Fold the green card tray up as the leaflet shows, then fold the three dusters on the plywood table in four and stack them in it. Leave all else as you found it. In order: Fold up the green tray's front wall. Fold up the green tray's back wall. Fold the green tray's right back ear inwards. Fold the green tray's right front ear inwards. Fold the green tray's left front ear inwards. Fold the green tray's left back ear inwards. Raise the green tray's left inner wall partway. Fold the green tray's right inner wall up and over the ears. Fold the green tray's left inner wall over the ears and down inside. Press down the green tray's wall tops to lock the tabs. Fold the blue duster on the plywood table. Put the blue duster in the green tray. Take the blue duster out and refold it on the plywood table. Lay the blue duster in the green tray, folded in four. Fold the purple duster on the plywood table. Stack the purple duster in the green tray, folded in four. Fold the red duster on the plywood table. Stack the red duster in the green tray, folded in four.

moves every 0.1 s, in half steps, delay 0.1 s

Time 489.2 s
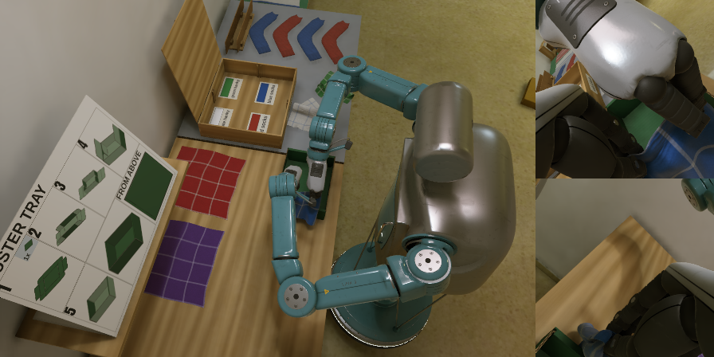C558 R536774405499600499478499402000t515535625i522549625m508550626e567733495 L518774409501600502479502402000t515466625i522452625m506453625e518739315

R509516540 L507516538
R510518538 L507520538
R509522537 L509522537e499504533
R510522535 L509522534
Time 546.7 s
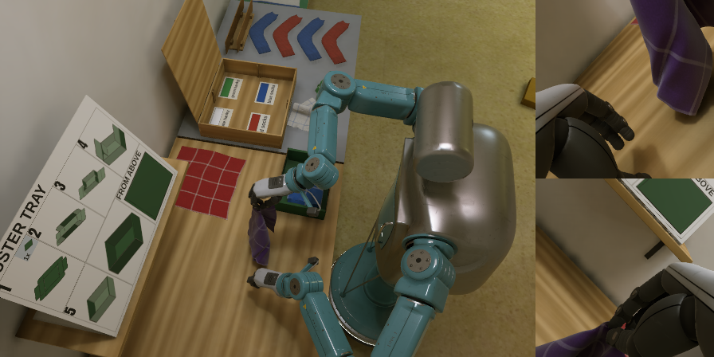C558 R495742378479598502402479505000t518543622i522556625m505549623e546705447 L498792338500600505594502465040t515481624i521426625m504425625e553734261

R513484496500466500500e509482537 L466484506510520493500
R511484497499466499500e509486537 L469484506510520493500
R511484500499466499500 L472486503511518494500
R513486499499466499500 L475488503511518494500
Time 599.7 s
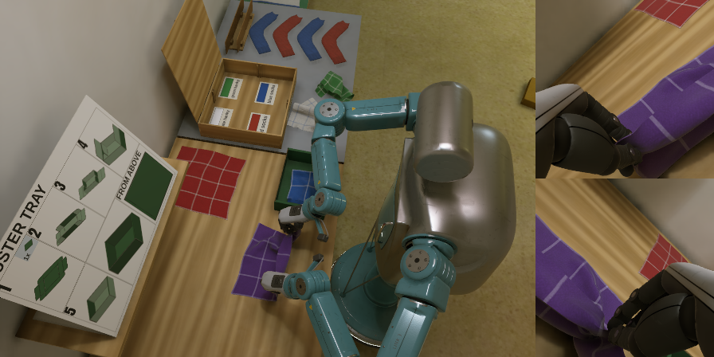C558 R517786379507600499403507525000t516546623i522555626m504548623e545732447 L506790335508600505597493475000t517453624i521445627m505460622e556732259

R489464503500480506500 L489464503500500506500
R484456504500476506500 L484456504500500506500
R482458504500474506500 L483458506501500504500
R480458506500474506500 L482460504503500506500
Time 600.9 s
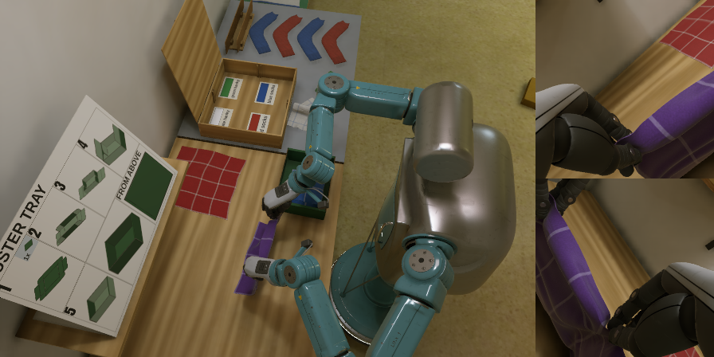C558 R504763383497600499403497478000t516546623i522555626m504548623e546720460 L492767338499600508597503475000t517453624i521445627m505460622e550731262

R467472510500480503500 L469472509501500504500
R479482507500488503500 L480482506
hold
hold
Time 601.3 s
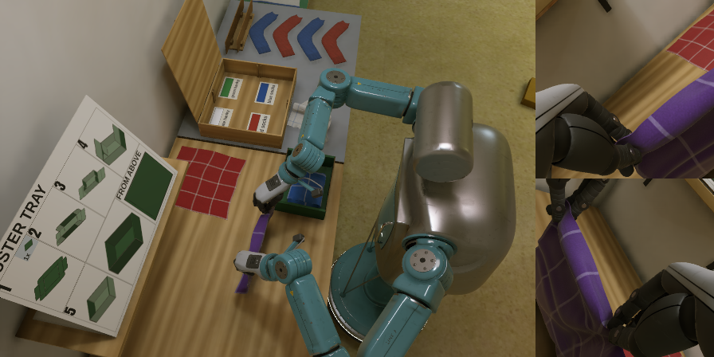C558 R498759384495600499406494467000t516546623i522555626m504548623e547718463 L487762340497600508597505475000t517453624i521445627m505460622e545731266

L500500500
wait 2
R500500500500498500500
R501502499 L501502499
R513508496500498500500 L511508497
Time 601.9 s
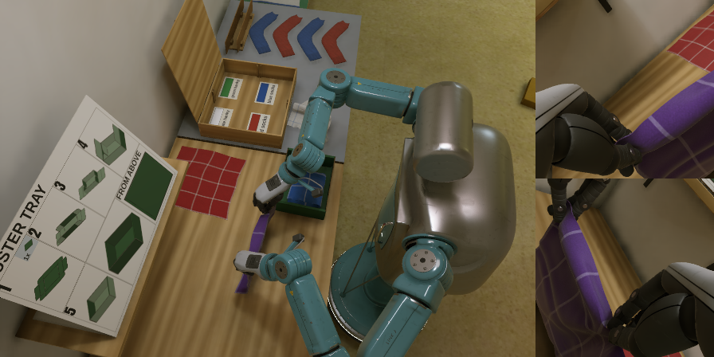C558 R499759384494600498406494467000t516546623i522555626m504548623e547718463 L487762340497600508597505475000t517453624i521445627m505460622e545731266

R524516493500496500500 L523516494
R530520493500494500500 L530522493
R528522494499494499500 L531524491
R527522493500494500500 L530522493
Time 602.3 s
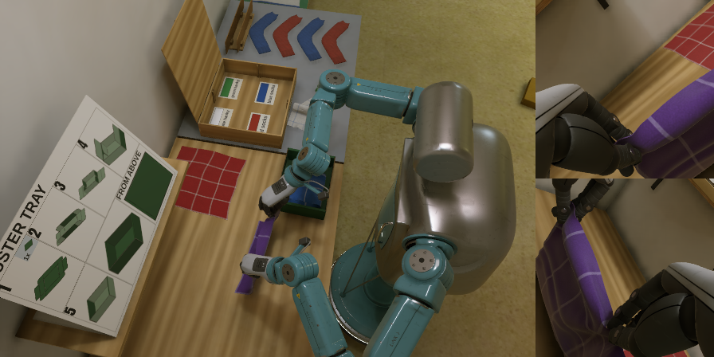C558 R503762383495600498407494464000t516546623i522555626m504548623e547720464 L492766338496600508597505475000t517453624i521445627m505460622e548731263

R527524493501494499500 L527524493
R527524493 L524526493
R525526494 L525526494
R525526494500498500500 L525526494499500499500
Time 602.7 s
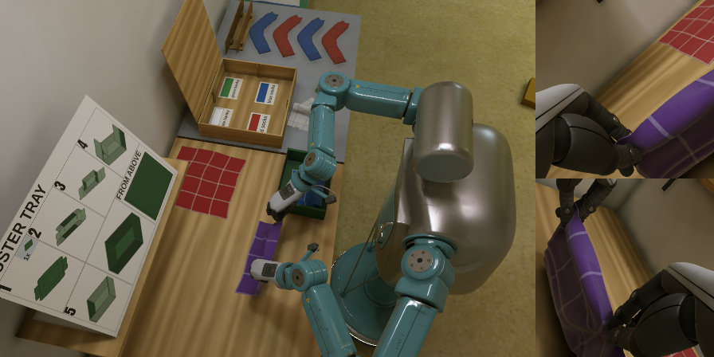C558 R509767381495600498408495461000t516546623i522555626m504548623e548722465 L497771337497600508597505475000t517453624i521445627m505460622e553730260

R525528494500498497500e500510500 L525526494
R523528494 L523528494500500497500
R521528493 L521530496
R518530496501500499500 L518530496500500497500
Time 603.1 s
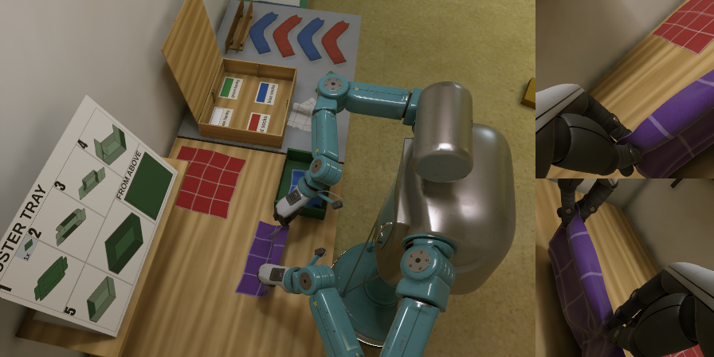C558 R514773380496600498408496460000t516546623i522555626m504548623e548725464 L503777336498600508597504475000t517453624i521445627m505460622e556729258

R514532497 L516530496
R511532497503500497500 L513532496500500497500
R508534497501500496500 L513534496499500496500
R506536497501500496500 L511536497499500496500
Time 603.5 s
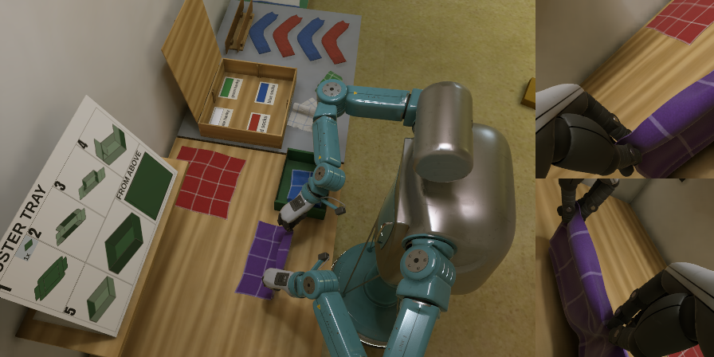C558 R517780379498600500408498460000t516546623i522555626m504548623e548729463 L506783335500600508597502475000t517453624i521445627m505460622e558729257

R504534499 L507534499
R503522500 L504522499500500497500
hold
hold
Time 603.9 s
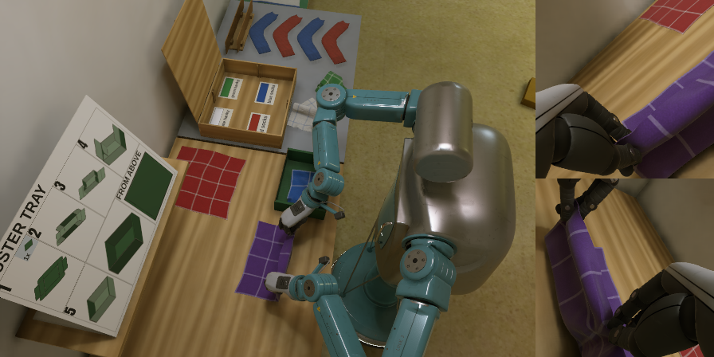C558 R518785379499600500408499461000t516546623i522555626m504548623e548733462 L507789334502600507597500475000t517453624i521445627m505460622e559731257

R500500500
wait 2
R486502503503500494500 L489502503499500496500
R473504504504502490500e496486493 L475502506497500492500
R466504506504502487500 L469504509497500489500e469516520
R467506507504502487500 L472504509497500489500
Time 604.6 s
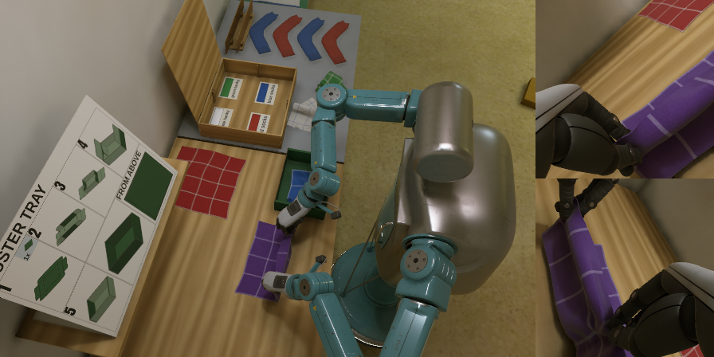C558 R515786380503600501408503461000t516546623i522555626m504548623e548732462 L505789335505600506597497475000t517453624i521445627m505460622e556733259

R470508507506504489500 L475504506497500489500
R473510507506504489500 L475508506497500489500
R473512507504504490500 L475510506497500489500
R475514506503504492500 L476510507497500489500
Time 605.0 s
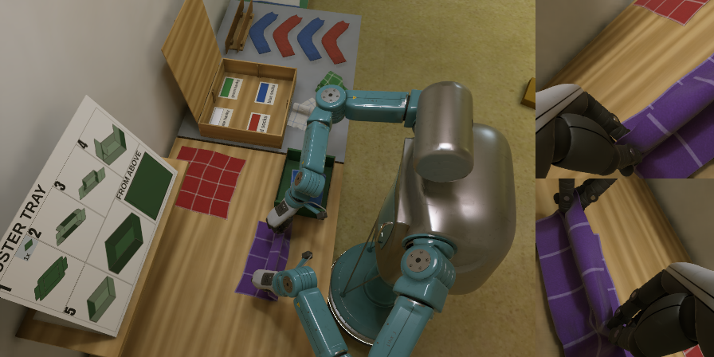C558 R509787381512599505408513464000t516546623i522555626m504548623e547731459 L500791336514599504596488475000t517453624i521445627m505460622e551736263

R475516506504504490500 L476512507496500490500
R476520504504504490500 L477516506496500490500
R476522504504504490500 L476518504497500489500
R477524506504504490500 L479518504499500490500
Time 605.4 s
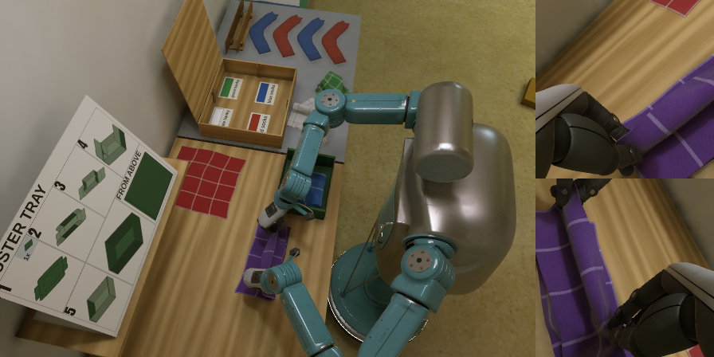C558 R504791383520598507408521467000t516546623i522555626m504548623e546732455 L495793338521598501595479476000t517453624i521444627m505460622e545739268

R479524504503504492500 L480520506497500492500
R482524504503504492500 L482520504496500490500
R482524504503504492500 L482520504497500489500
R483526503503504492500 L484520504499500490500
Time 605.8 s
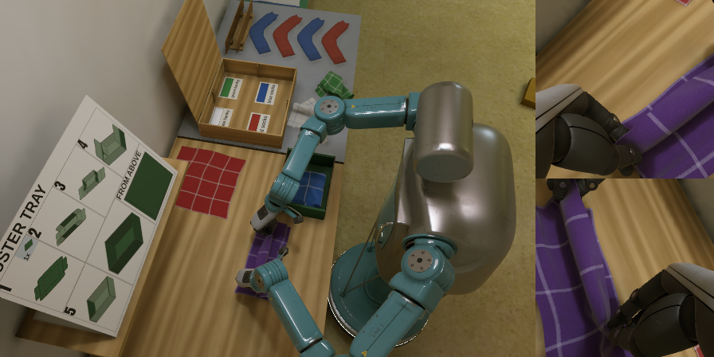C558 R500796384527596509409528470000t516546623i522555626m504548623e546734450 L491797339529596499593472476000t517453624i521444627m505460622e541742272

R486528503501504493500 L486524503499500490500
R487528501503504494500 L486524503497500489500
R486528503503504494500 L486526503496500490500
R489528503501504493500 L489524503497500492500
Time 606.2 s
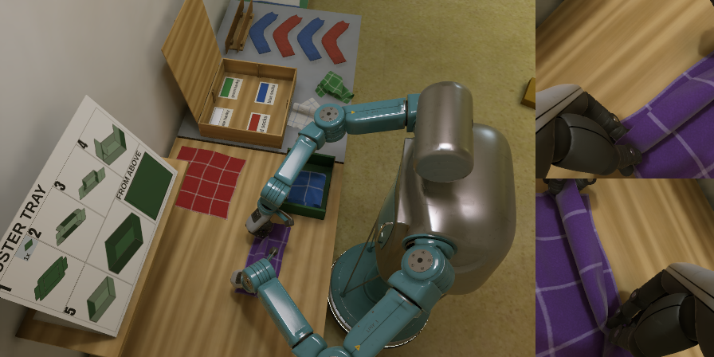C558 R497802384533594510410534473000t516546623i522555626m504548623e546737445 L488802339537593498590464477000t517453624i521444627m505460622e538745277

R494518503501502496500 L494516503
L499504501499500499500
L500500500
hold
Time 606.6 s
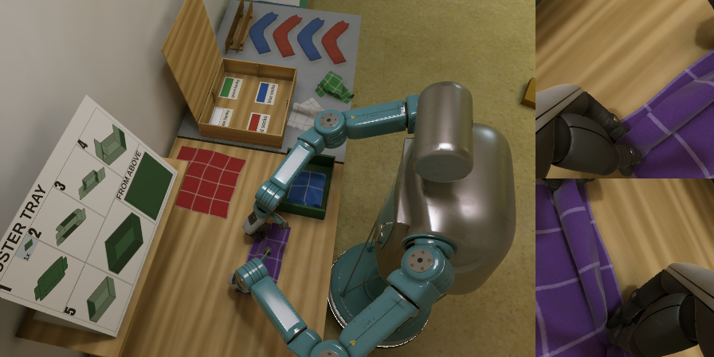C558 R495805385536593510411537475000t516546623i522555626m504548623e546739442 L486805340541591497589460477000t517453624i521444627m505460622e536746280

hold
R508490497 L508490497
R518478496500498503500 L518480496501500501500
R523472494e496480524 L521476496
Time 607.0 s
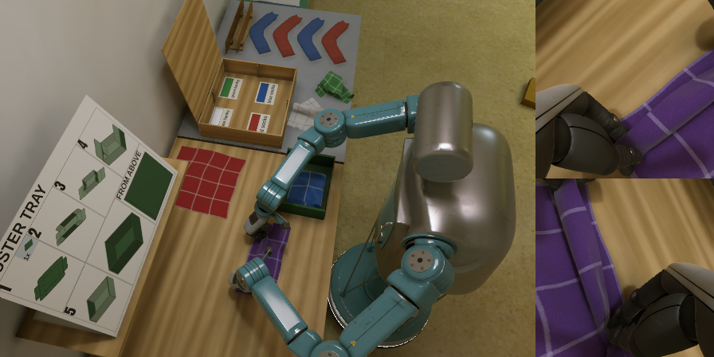C558 R497804384535593510410537475000t516546623i522555626m504548623e546739442 L488804339540591497589460477000t517453624i521444627m505460622e536746280

R523472494500498503500 L520478494500500503500
R521474496499498501500 L520478494500500503500
R521474496499498501500 L520476494500500503500
R523472494499498504500 L521476496501500504500
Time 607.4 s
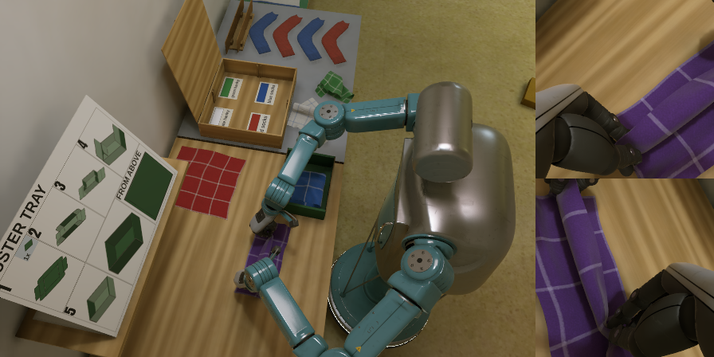C558 R501799383533594510410535474000t516546623i522555626m504548623e546735447 L491800338538592497590462477000t517453624i521444627m505460622e539744275

R523472494497498506500 L520476494501500504500e513482482
R523472494497496506500 L521474493501500504500e513478482
R523472494497496506500 L521474496
R523472494499496507500 L521476496501500504500
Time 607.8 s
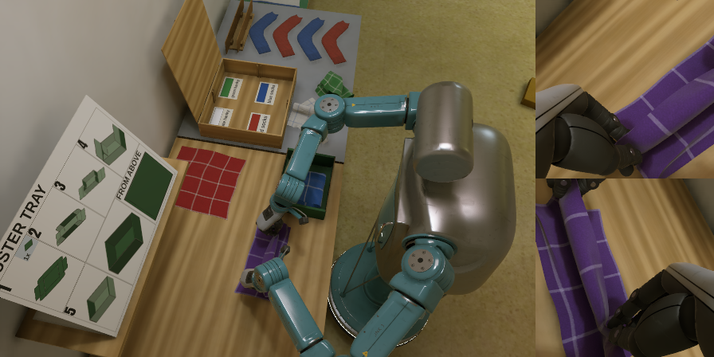C558 R506792382528595509409530471000t516546623i522555626m504548623e546732451 L496794337535594498591466477000t517453624i521444627m505460622e541740271

R524472496499496507500 L520476494501500504500
R525476494497496506500 L523480494501500504500
R527482493499496504500 L524484493501500504500
R530486493497496506500 L527488493501500504500
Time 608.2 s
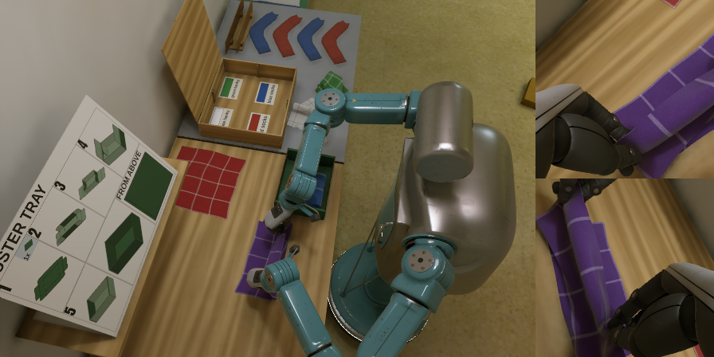C558 R511787381523597508408524468000t516546623i522555626m504548623e546730454 L501789336532595499592469476000t517453624i521444627m505460622e545737268

R533486493499496507500 L531490491501500504500
R535488493497496508500 L531494491500500506500
R533494493497496506500 L527498493500500506500
R525504494499496504500 L520506497
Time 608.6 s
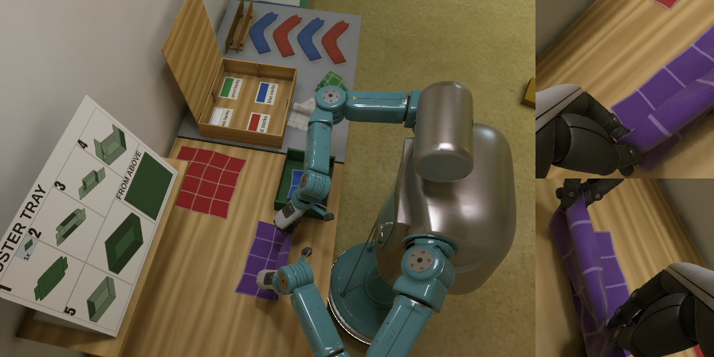C558 R518784379517598507408519465000t516546623i522555626m504548623e546729457 L507788334528596500593473476000t517453624i521445627m505460622e549734263

R518514496e500502500 L514516497
R514528497e500508500 L510528499
R508534497 L506534497
R504526499 L504526499
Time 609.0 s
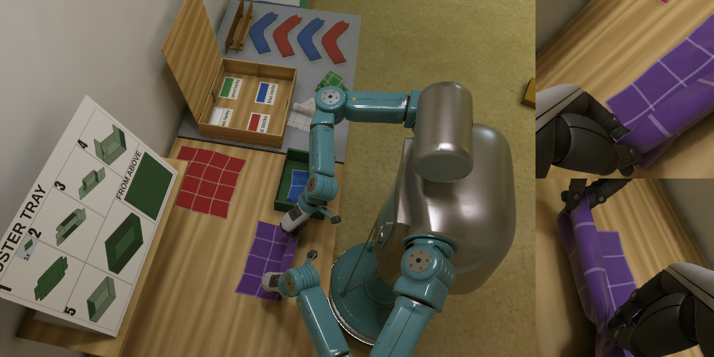C558 R521788378516599507408517464000t516546623i522555626m504548623e546730457 L510792334527596500594474476000t517453624i522445627m505460622e552734262

R503510500 L501510499501500501500
hold
R500500500
hold
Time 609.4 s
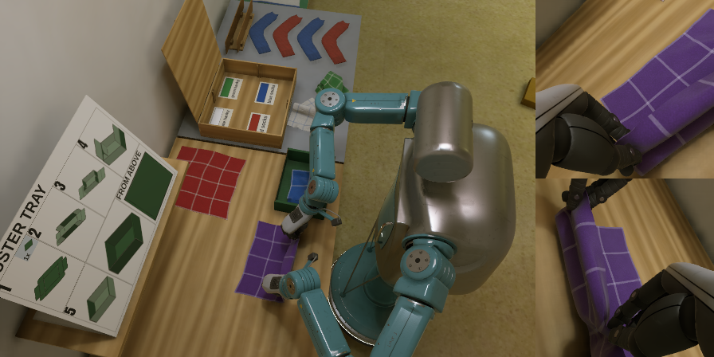C558 R522791378516598507408517464000t516546623i522555626m504548623e546732457 L510794334526596500594474476000t517453624i522445627m505460622e552735262

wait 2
R493508501500502497500 L493506501499500496500
R484516504500502494500 L487514504499500493500
R482520504501502493500 L483518506499500493500
R482520504504502493500 L483516506499500493500
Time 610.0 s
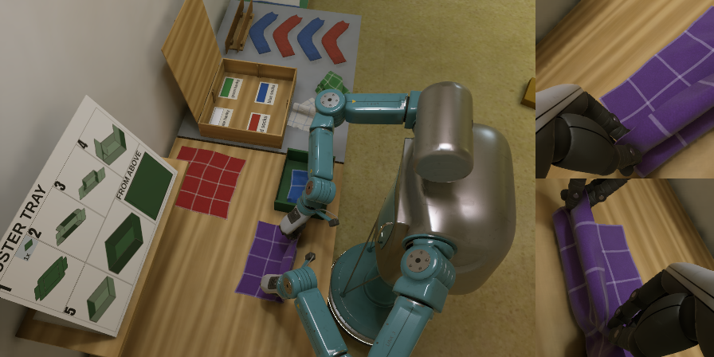C558 R521792378517598507408519465000t516546623i522555626m504548623e547733456 L509795334528596500593473476000t517453624i522445627m505460622e551736263

R482518504504502493500 L482514504499500493500
R480518503501502493500 L482514504497500494500
R479516504501502493500 L483514506497500494500
R479514504503502494500 L482512504500500494500
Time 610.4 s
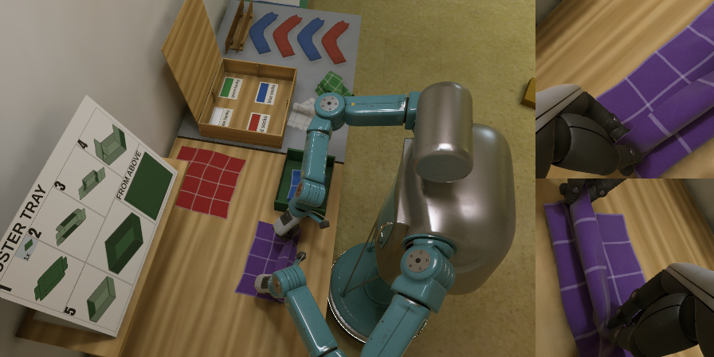C558 R517796379524597508409525467000t516546623i522555626m504548623e546735454 L505799335534594499591467477000t517453624i522445627m505459622e547739266

R479514504503504494500 L480512503499500493500
R479514504503504494500 L479510504499500493500
R477514506501502493500 L480510506497500494500
R476512507501502493500 L479510504497500494500
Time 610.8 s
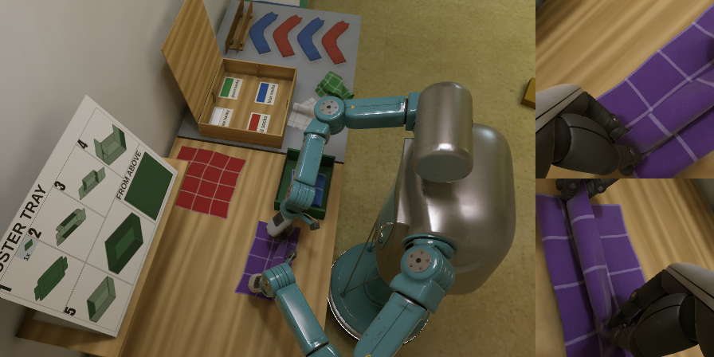C558 R512799380528595510410530469000t516546623i522555626m504548623e546736452 L501801336538592498590462477000t517453624i522444627m505459622e544742270

R476512507503502494500e503516483 L479510504499500493500
R476512504503502494500e504518482 L477510506499500493500
R477512506503502494500e501512482 L479508507499500496500
R477510506503502494500 L480508506499500496500
